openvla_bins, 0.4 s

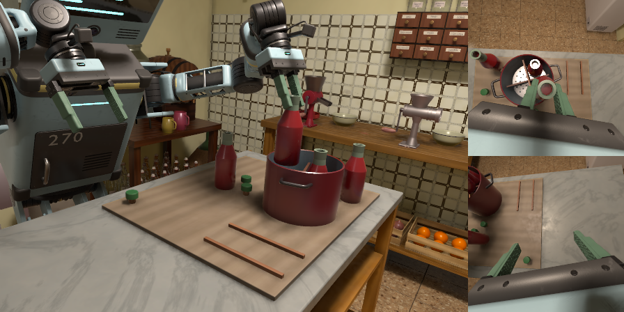R -259 -69 681, 46 89 1, -43 24 -87, 105. L 133 -120 793, 26 96 -10, -76 14 -63, 30. Base. Camera 393, 6 -95 -30

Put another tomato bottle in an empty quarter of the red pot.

128 128 128 128 128 128 243 125 175 143 130 128 127 1 128 128 128
